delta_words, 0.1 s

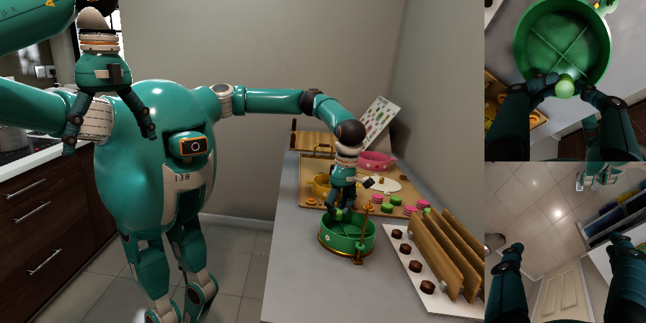R -230 163 515, 0 100 0, 66 0 75, 126, tips 0 -75 146, 12 74 147, -12 74 147. L 287 435 744, 0 100 0, -78 0 -62, 24, tips 0 21 145, 12 -17 146, -12 -22 146. Base. Camera 519, 1 36 93, 100 -3 0

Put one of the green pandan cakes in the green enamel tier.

R right 0 L down 24 close 15t500493498i500505498m500505498 B500500500
